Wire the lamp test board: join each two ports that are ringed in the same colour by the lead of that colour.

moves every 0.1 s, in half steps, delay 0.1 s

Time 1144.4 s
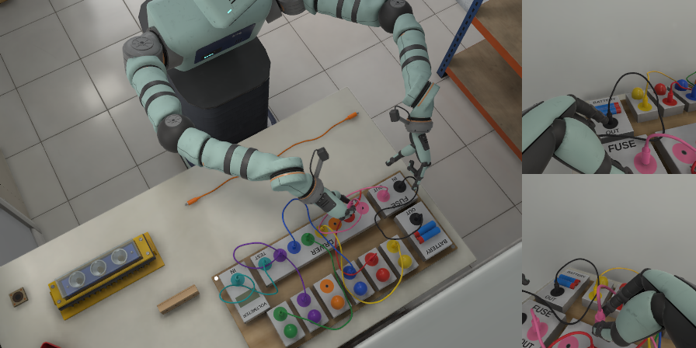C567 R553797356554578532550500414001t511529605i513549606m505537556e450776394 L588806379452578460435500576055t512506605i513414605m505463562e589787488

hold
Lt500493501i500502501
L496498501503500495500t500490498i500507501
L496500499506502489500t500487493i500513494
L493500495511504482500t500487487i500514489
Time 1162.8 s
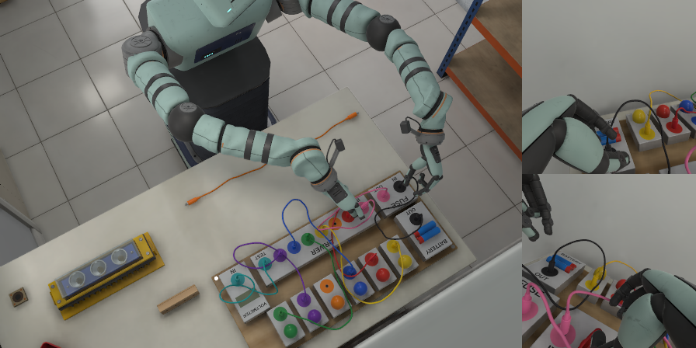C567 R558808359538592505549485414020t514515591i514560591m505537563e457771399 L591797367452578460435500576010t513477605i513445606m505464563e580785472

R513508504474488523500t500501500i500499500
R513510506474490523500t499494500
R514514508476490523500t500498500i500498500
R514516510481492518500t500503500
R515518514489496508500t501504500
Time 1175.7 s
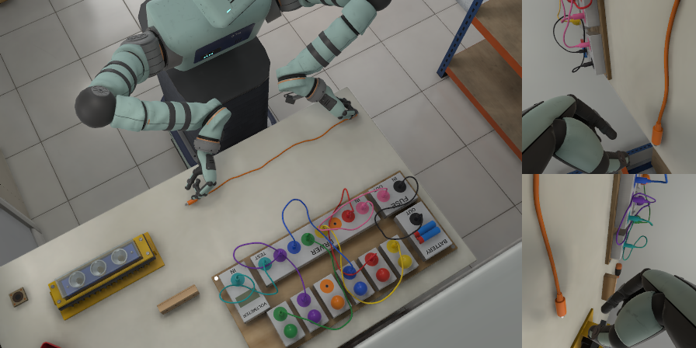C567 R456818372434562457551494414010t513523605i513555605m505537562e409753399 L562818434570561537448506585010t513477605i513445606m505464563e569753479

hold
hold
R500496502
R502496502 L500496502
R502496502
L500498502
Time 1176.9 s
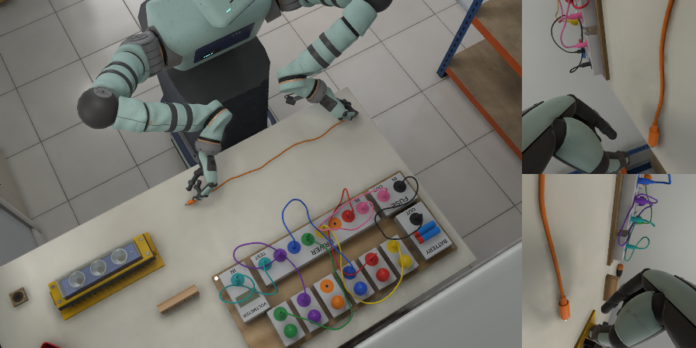C567 R456821372434562457551494414010t513523605i513555605m505537562e411754398 L562820434570561537449506586010t513477605i513445606m505464563e569755478

R498536502 L499536504
R498530502 L499530504
R498522502 L498524502
R500516502 L498518502
R500510502 L500510502
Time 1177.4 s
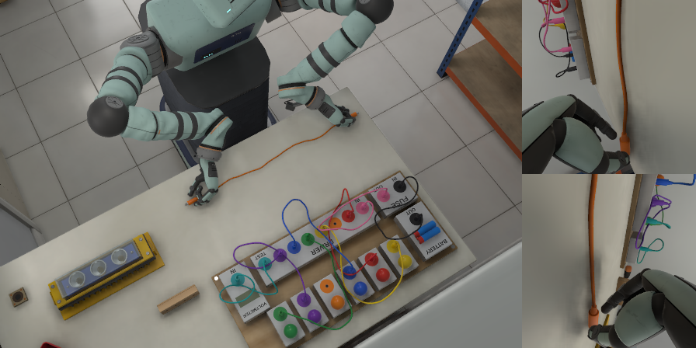C567 R456830372434562457551494414010t513523605i513555605m505537562e415758395 L562830434570561536450506587010t513477605i513445606m505464563e569760473

R498504502 L500504502
hold
R498500502t501499500 L498500502
Rt501503500i499498500 Lt502497500i500503500
Rt502505500i500495500 Lt502495500i500506500
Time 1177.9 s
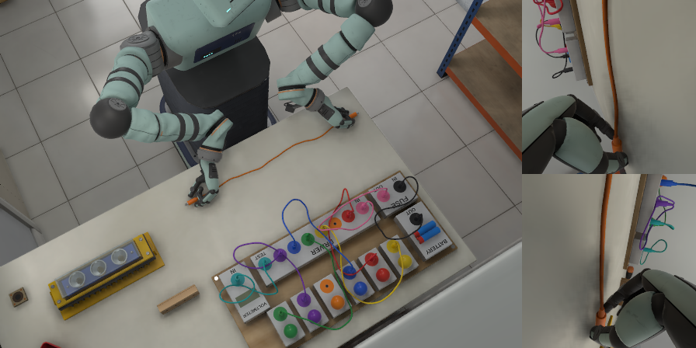C567 R456832372434562457551494414009t511524604i513555605m505537562e417759395 L562832434570561536451506587009t511476604i513445606m505464563e569761472

Rt502505500
Rt502505500i501495500 Lt502495500i501507500
Rt502505500i501495500 Lt502495500i501507500
Rt502505500i501494500 Lt502495500i501507499
Rt502505498i501495498 Lt502495498i501507497
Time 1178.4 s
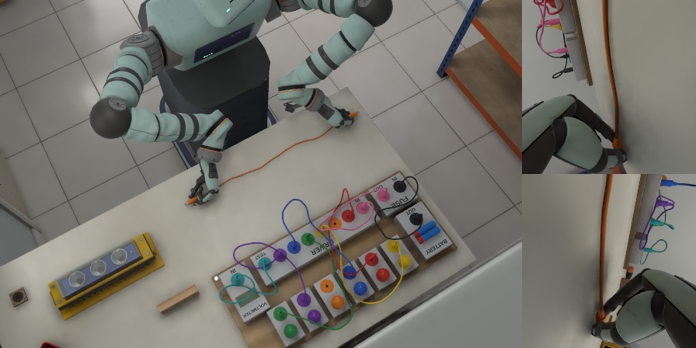C567 R456832372434562457551494414003t511528605i513550606m505537562e417759395 L562832434570561536451506587003t511472605i513451607m505464563e569761472

Rt503513495i502487494m500500498 Lt503487495i503515493m500500498
Rt504520491i504480490m500500497 Lt504479491i504521490m500500497
Rt504521491i504479490 Lt503479491i504522489
Rm500500497 Lt503480492m500500497
hold
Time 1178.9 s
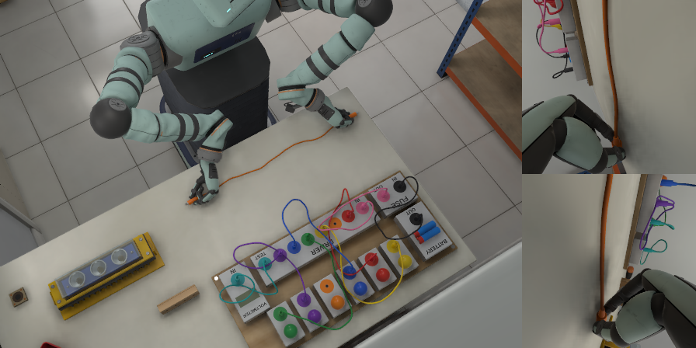C567 R456832372434562457551494414000t511530604i513548605m505537559e417759394 L562832434571561536451506587000t511470604i514452606m505464560e569761472

Rm500500497 Lm500500497
hold
hold
R501486504502500498500t503517493i503482492m500500498 L498488502499500504500t503483493i503520491m500500497
R503472504503500493500t503516494i503484493m500500498 L496474501495500507500t503484494i503518492
R507452507506500487500t502509497i500489496m500500498 L492452499492498512500t503488496i502514495
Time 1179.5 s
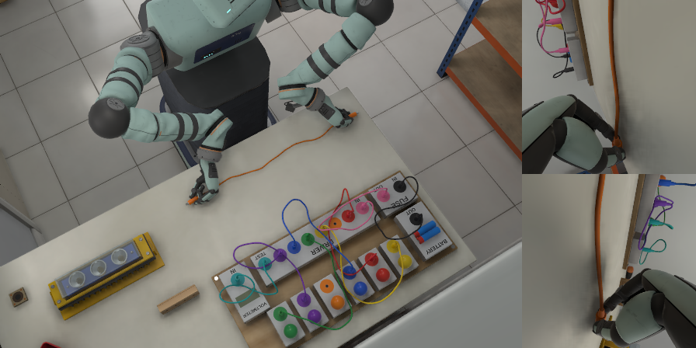C567 R456830372435563457551494414000t511531604i517548605m505537555e416759395 L562831434569563535450506587000t511470604i515452606m505463555e570760473

R510434510509502482500t503504499i497494498m500501498 L487434496489498516500t503493498i500509497m500499498e522482541
R512424512512502477500t504505499 L485426495486498521500t502495499i499508498m500499499e525486546
R514424512514502475500 L484424493484498525500t502495499m500499500e521486547
R518428511515502473500t502508498i501492498 L484426491483498528500t502493498e518490543
R520430511515504471500t501507498i501494498 L482430489483496528500t502493498i501506498m500500501
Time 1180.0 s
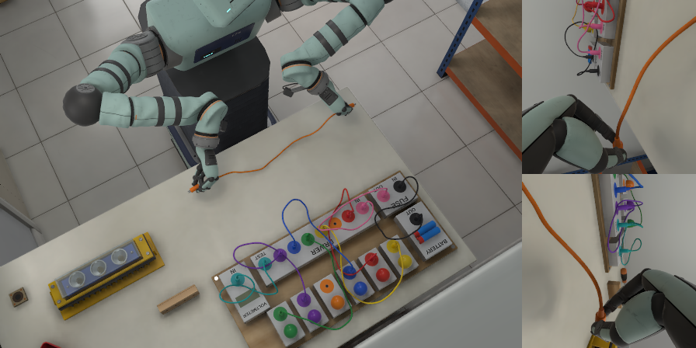C567 R460813375449579466548493413002t513529604i513549605m505538553e403754400 L558813432555579527448507585002t512472605i513452606m505462553e574755485

R519436513515504469500t500506498i501495498m500500501 L480438491481496528500
R519444515515502469500 L478442492481496528500m500500501
R519448515515502471500m500499502e478510502 L480448489481496528500
R519454513517504470500e483514497 L480454489481498528500
R521460512517504470500e486512499 L480460489481498528500
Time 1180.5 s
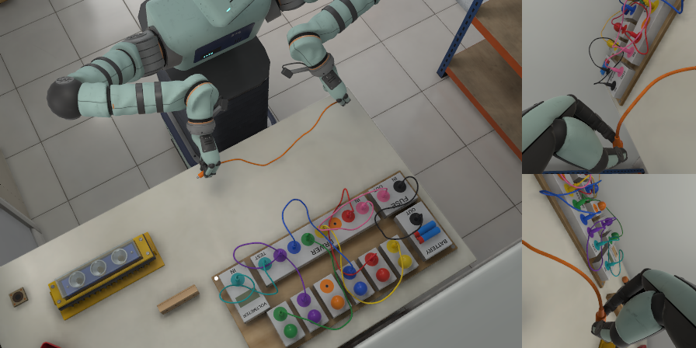C567 R466799378471593478544493410002t512529604i513549605m505538554e393753404 L552799428533593515443507582002t512472604i513452606m505462554e577752495

R521462514515502471500e486506503 L480464489481498528500
R521466514515502469500 L478468490483498528500
R519470515517504468500 L478468490483496528500
R519474515517504470500 L478472490481496530500t500494498m500501501
R521476514515502471500 L478476490481498530500
